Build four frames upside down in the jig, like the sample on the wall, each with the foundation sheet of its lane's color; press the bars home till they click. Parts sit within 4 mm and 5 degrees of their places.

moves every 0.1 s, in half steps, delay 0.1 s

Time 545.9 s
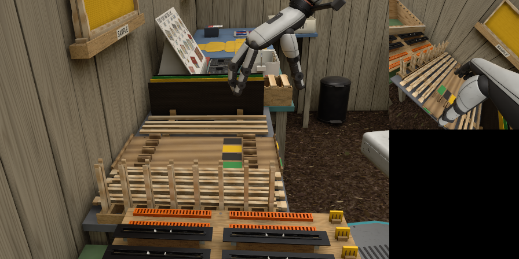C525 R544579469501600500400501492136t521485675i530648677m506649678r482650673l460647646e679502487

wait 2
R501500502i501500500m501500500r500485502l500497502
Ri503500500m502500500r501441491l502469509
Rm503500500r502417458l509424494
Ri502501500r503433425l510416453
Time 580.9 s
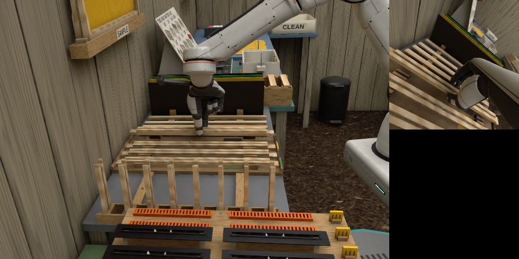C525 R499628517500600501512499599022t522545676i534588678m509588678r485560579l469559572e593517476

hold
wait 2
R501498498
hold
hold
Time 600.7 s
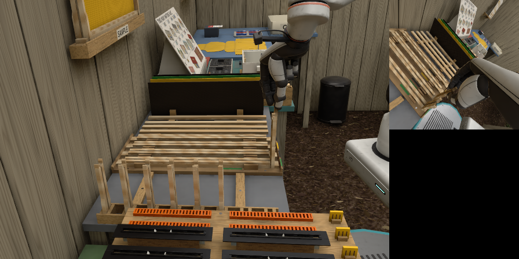C525 R553594484506600499481502598015t523548676i532579676m509590678r485561580l469560572e657502476

R504508499501492504500
R504516499502486506500
R504514499502490506500
R502508499502496506500
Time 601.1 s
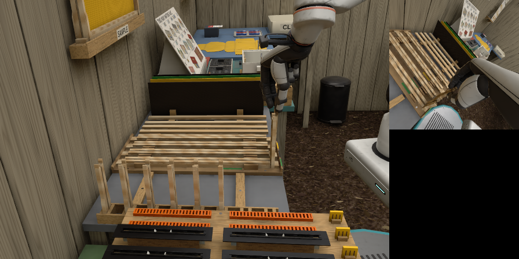C525 R553597484503600500474500597015t523548676i532579676m509590678r485561580l469560572e660502477

R502504499500500508500
R504502501501500510500t497512496m500488495
R504504501
R498508501500500500500
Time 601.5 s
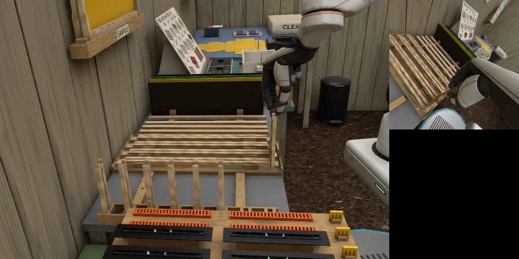C525 R553597483497600501474498597015t522548676i532579676m509590678r485561580l469560572e663503478

R484508502499500488500
R474504503496500480500
R480502504
R492500502499500496500
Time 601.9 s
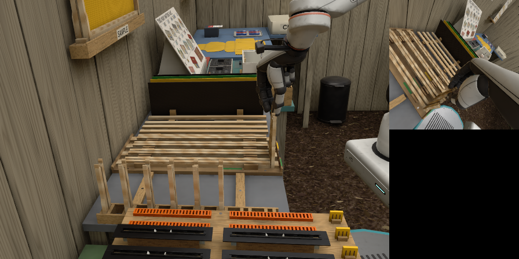C525 R550599484506600500474502597016t521547676i532579676m509590678r485561580l469560572e657502476

hold
hold
hold
Rt499509498m500491497
Rt500503499m500497499
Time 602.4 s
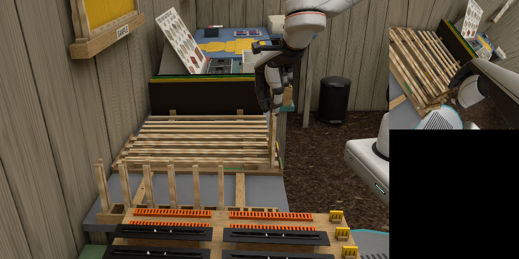C525 R550599484507600500474502597016t521547676i532579676m509590678r485561580l469560572e655501476

Rt500499500i500501500m500501500
Rt500499500i500502500m500501500
Rt500499500i500503500m500502500
Rt500498500i500503500m500502500
Rt500495500i500507501m500504500r500499502l500499502
Ri501508502r500500505l501496504
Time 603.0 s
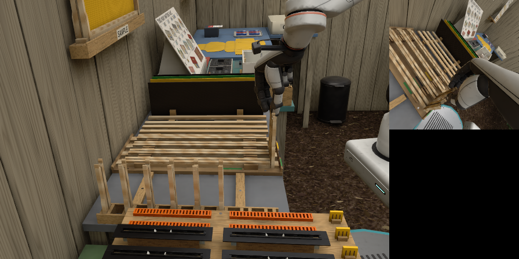C525 R550599484507600500474502597021t522545676i532582676m509593678r485561580l469560572e655501476

Ri501508501m500500499r500498505l501498504
Ri501505501r500497509l501498507
Rt500499500m500498500r500498507
R500496500r500499507l501500503
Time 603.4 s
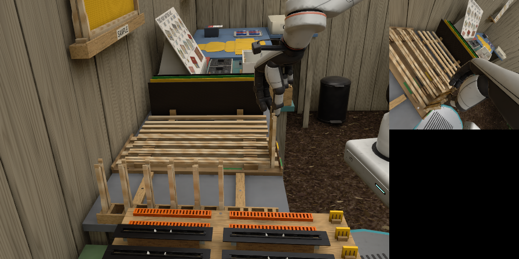C525 R550599484507600500474502597031t521541676i533591678m509594678r485558587l469557578e655501476

R500490500r500500503l501500502
R502478501r500500502l501500502
R499470498t500499500i500502500m500501500l500500502
R486474479502502499500r500500501l501500502
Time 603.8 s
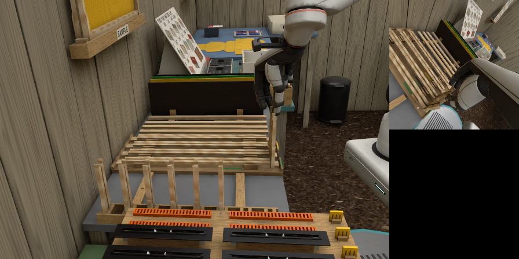C525 R550597484507600500474502597032t521540676i534592678m509593678r486557593l469556582e656501476

R469482457i500501500
R452492435501502498500l501499501
R441498419
R437502412499502498500
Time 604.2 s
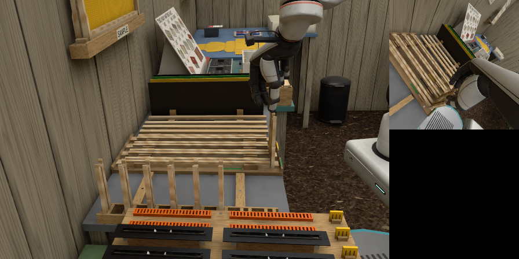C525 R544592475507600501475501597034t521539676i534594678m509594678r486557594l470556584e648501474

R435500412499502498500
R438500414499502498500
R438500414
R438500414498502501500
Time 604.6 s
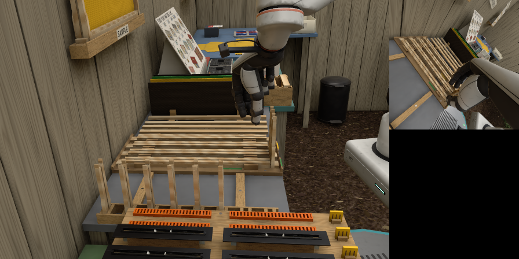C525 R530592456509600502477500597034t521539676i534594678m509594678r486557594l470555584e628502466

R438498414498502501500
R437500412500502500500
R441504411500502500500
R453512409
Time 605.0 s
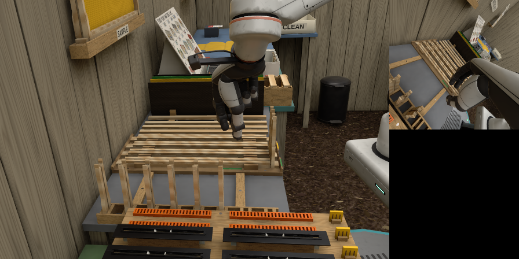C525 R517592438510599503479499598034t521539676i534594678m509594678r486557594l470555584e611509454

R465516412
R479518427
R491516448
R498508478
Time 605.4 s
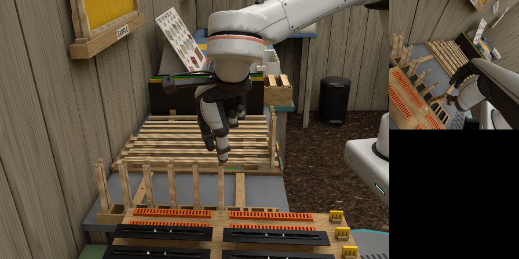C525 R508596419510599504480498598034t521539676i534594678m509594678r486557594l470555584e599519442

R500500494
hold
hold
hold
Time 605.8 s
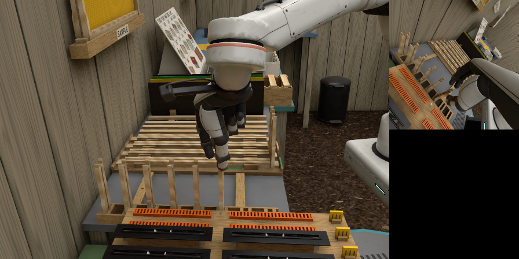C525 R508597415510599503479499598034t521539676i534594678m509594678r486557594l470555584e598520441

hold
hold
R503496503
hold
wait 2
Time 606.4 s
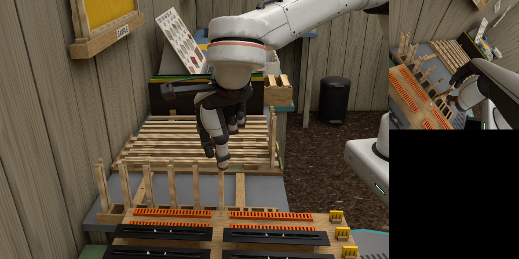C525 R508597415510599503479499598034t521539676i534594678m509594678r486557594l470555584e598520441

R501512504499502498500
R499524504
R499524502
R501516502t500502500i500497500m500497500
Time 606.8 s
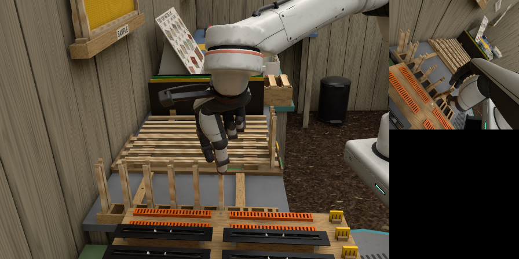C525 R508601416511599502480500598034t521539676i534594678m509594678r486557594l470555584e597521441

R502510501t500508500i500492500m500494500
R503508503t500510500i500495500
Rt500504500i500495500m500494500
Ri500499500m500497499
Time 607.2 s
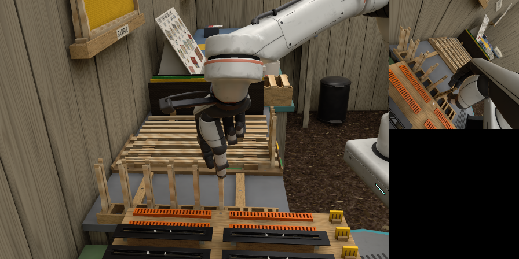C525 R508603416511599502480500598022t521546677i534588678m509590679r486557594l470555584e597521440

Rt500506498i499496499m499494498r500500497l500501498
Rt501514496i499494498m499493497r500500496l501501496
Rt501515495i499494498m499492496r500500496
Rt501515496i500495499m500490496r500500496l501501496
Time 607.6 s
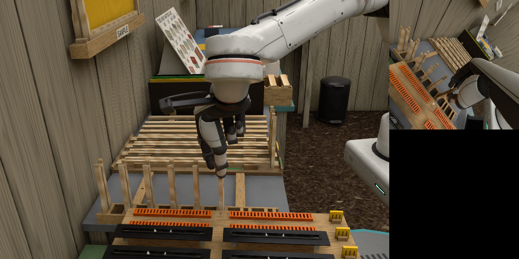C525 R508603416511599502480500598018t522547676i533582677m509589679r486557591l470556581e597521441

Rt500513496m500489496r500500496l501501497
Rm500488496r500501496l501501497
R502494501r500501496l500501497
R502472501
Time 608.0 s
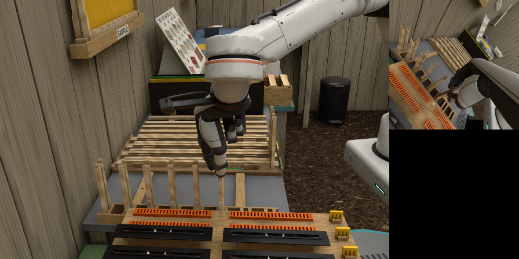C525 R508603416511599503480500598015t523548676i533578676m509590679r486558586l470557577e597521441

R504446507t499512497r500501496l500501497
R513438530
R524446555r500501497l500501497
R535468577
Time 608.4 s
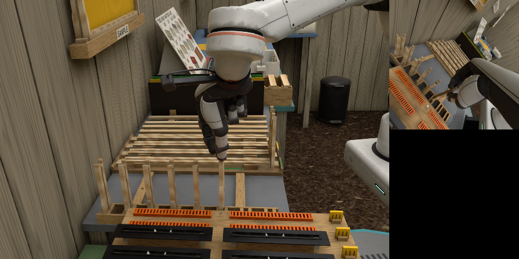C525 R509593420510599502480500598015t523548676i533578676m509590679r486558582l469559574e599519443

R541488592r499502498
R545498599502502499500
R545498599
R546498601
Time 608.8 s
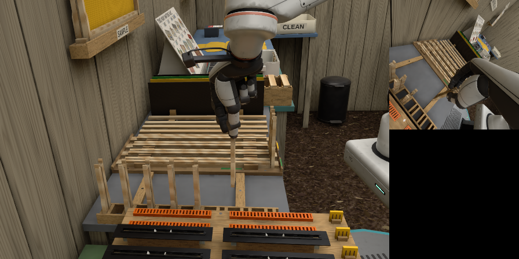C525 R518590439510599502481500598015t523548676i533578676m509590679r486560580l469559572e611509454

R546498601
R546498601
R545498599t498511496m499488495r500501499
R546498601502500499500
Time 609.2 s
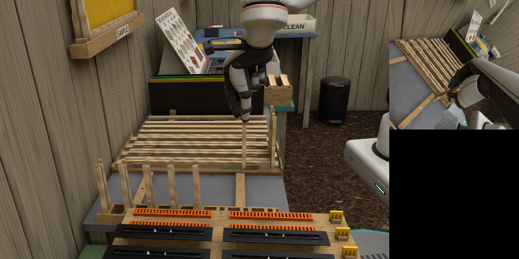C525 R528590460510599501481501598015t523548676i533578676m509590679r486560580l469559572e624503465

R544498604500500500500
R542498602
R544500602500500500500
R549500598498500501500
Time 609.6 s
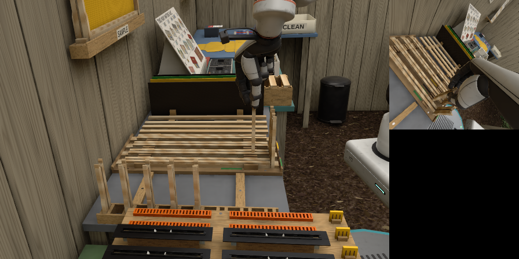C525 R537590481510599500480502598015t522548676i533578676m509590679r486561579l469559572e638501472

R556500588499502502500
R565502559502502506500
R568506528504500507500
R551512510505500505500
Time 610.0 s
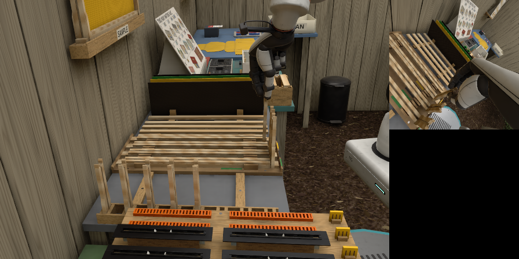C525 R549591496507600498480504598015t522548676i533578676m509590679r486561579l469559572e654501474

R528518504503500503500
R509514502t497511497m500488495
hold
R500500500
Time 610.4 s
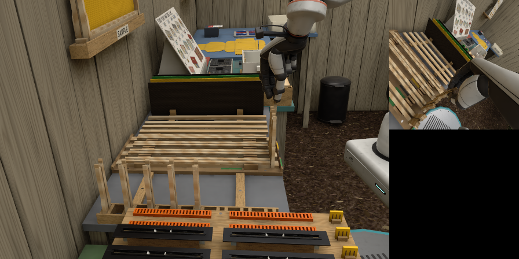C525 R555594497504600499480502598015t521548676i533578676m509590679r486561579l469559572e663503475

hold
R500502500
R498512499502500499500
R496520495504498501500
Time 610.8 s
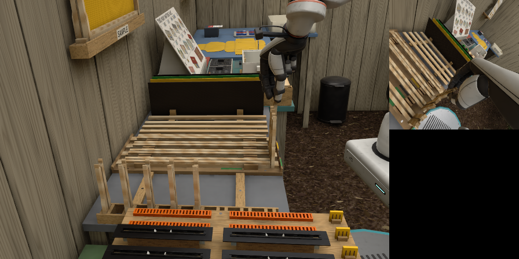C525 R555594497505600500480501598016t521547676i533578676m509590678r486561579l469559572e663503475

R499518496
R502510499503500503500
R502504501502500508500
R502500499501500510500
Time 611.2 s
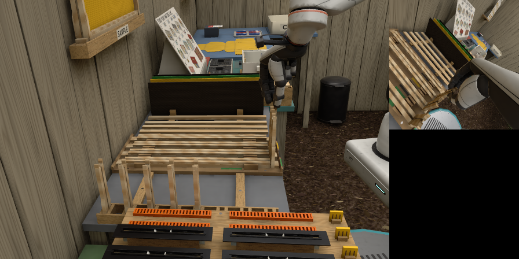C525 R554598497503600502480498598016t521547676i533578676m509590678r486561579l469559572e662502475

R504504499
R500508500
R484508502497500490500
R474504505496500480500
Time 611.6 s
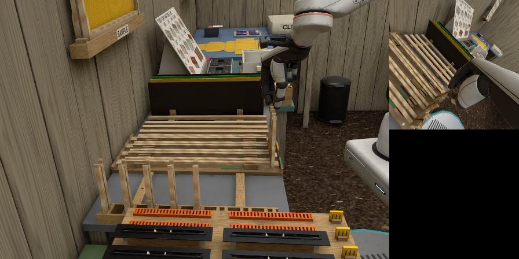C525 R554599496500600502480498598016t521547676i533578676m509590678r486561579l469559572e664503476

R480502504
R492500502501500496500
hold
hold
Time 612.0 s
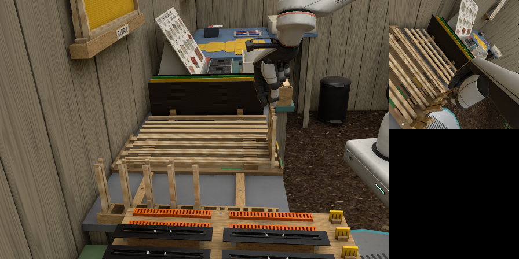C525 R551599497509600501480500598016t521547676i533578676m509590678r486561579l469559572e655501474

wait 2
R502500499
hold
R500500500
hold
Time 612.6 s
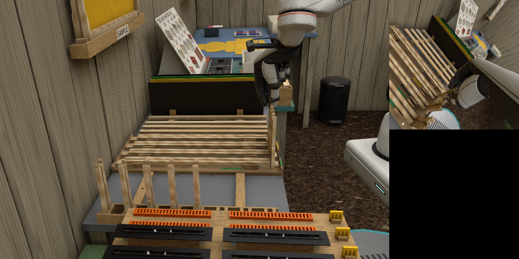C525 R551600497508600501480500598016t521547676i533578676m509590678r486561579l469559572e655501474

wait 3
R500502500t500509498m500491497
Rt500503499m500497499
Rt500499500i500501500m500501500
Rt500499500i500502500m500501500
Rt500499500i500503500m500502500
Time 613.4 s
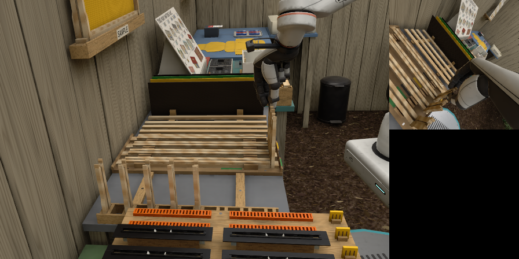C525 R551600497508600502480500598017t521546676i533578676m509590679r486561579l469559572e655501474

Rt500498500i500503500m500502500
Rt500495500i500507501m500504500r500499502l500499502
Ri501509501m500503499
Ri501508501m500500499r500497508l500499506
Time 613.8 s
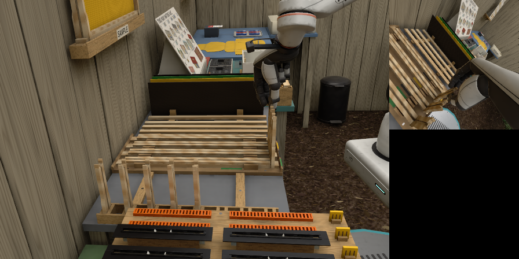C525 R551600497508600501480500598024t521543676i533583676m509594679r486560580l469559572e655501474

Ri500505501r500498506l502496506
Ri500503501l501498507
R502494499r500500503l501499506
R502488499r500500503
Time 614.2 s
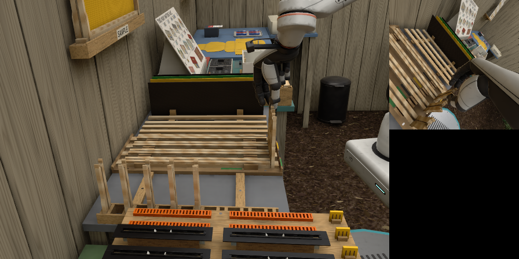C525 R551600497508600501480500598031t521540676i533592678m509594678r486558587l470555580e655501474

R501478502r500500503
R498470499t501499500i500502500r500500503l501500501
R485470484r500500503
R471478463499500498500i500501500l500500501
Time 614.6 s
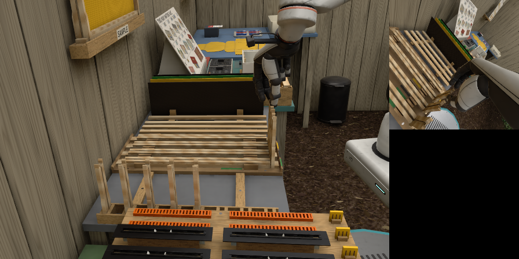C525 R551596497508600502479500598032t521540676i534593678m509594678r486558591l470556584e656501474

R452490443r500499502
R440498428
R436500421
R435500419
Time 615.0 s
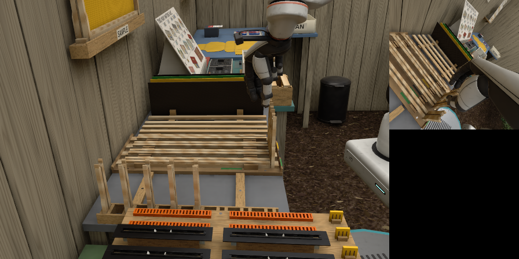C525 R542593485509600502480500598033t521539676i534594678m509594678r486557594l469555585e645501473

R436500421
R434500421
R436500421498500499500
R436500421
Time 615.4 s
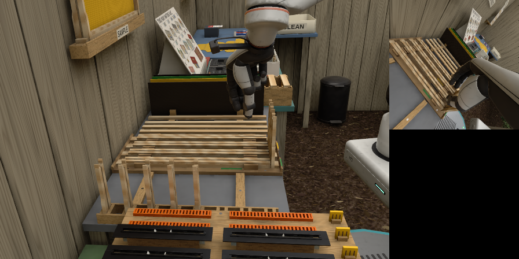C525 R527593468510600503480499598033t522539676i534594678m509594678r486557594l469556585e628502467

R436498421
R436498423
R436498421
R436500421
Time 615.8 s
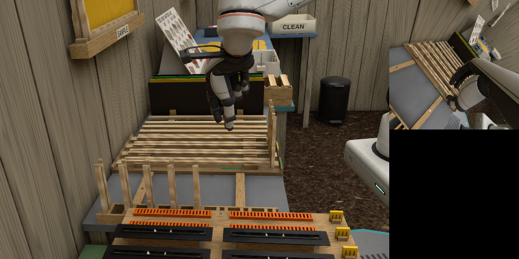C525 R513592451511599503480500598033t522539676i534594678m509594678r486557594l469556585e611508459

R438502422
R442504421
R453510416498500501500
R466516416
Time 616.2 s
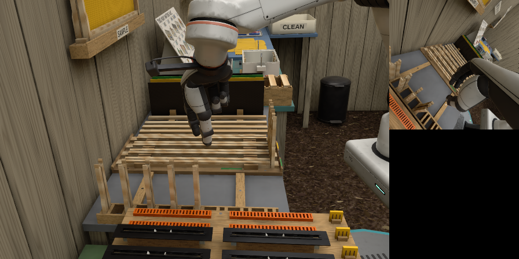C525 R500593433511599503480500598033t522539676i534594678m509594678r486557594l469556585e596519448

R480518431
R491514453
R498506478
hold
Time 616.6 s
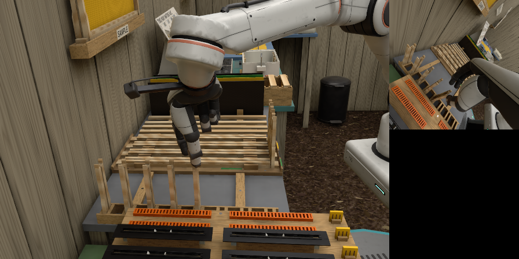C525 R494597418511599503480499598033t522539676i534594678m509594678r486557594l469556585e588530438

hold
hold
R501498502
R501504502
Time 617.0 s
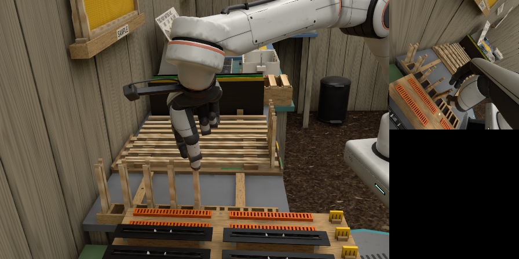C525 R494597417511599502480500598033t522539676i534594678m509594678r486557594l469556585e588530438

R501516504
R501524504498498501500
R501520504
R502512501501500502500t500504500i500495500m500495500
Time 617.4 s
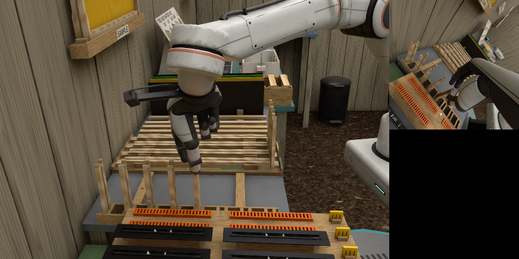C525 R494601417511599502479501598033t522539676i534594678m509594678r486557594l469556585e587530438

R501506502t500510500i500489500m500490500
R501504502t500502500i500499500m500499500r500500499l501500499
Rt500506499i499498499m499498499r500501497l501500497
Rt501512496i499497498m499495497r500500496l501500496
